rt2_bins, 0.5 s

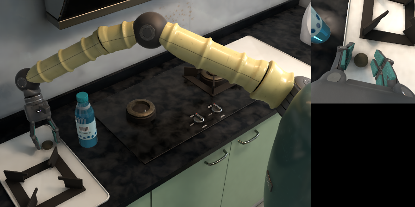R 920 -301 30, -23 43 -87, 88 47 0, 58. Base. Camera 530 749 1040, 0 -78 -62, -100 0 0

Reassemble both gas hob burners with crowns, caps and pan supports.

0 128 128 128 128 128 128 192 128 128 128
